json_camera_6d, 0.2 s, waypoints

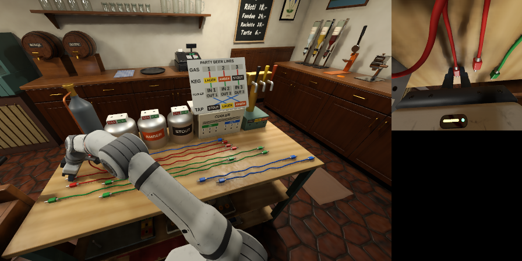R -601 226 671, -48 77 41, 26 58 -77, 15. Base. Camera 1397, 0 -80 -60
{"arm": {"position": [-0.601, 0.226, 0.671], "rotation": [0.836, 0.266, 0.481, 0.263, 0.575, -0.775], "gripper": 0.015}, "base": [0.000, 0.000, 0.000]}

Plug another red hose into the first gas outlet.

{"arm": {"position": [-0.601, 0.216, 0.664], "rotation": [0.841, 0.276, 0.466, 0.242, 0.578, -0.779], "gripper": 0.000}, "base": [0.000, 0.000, 0.000]}
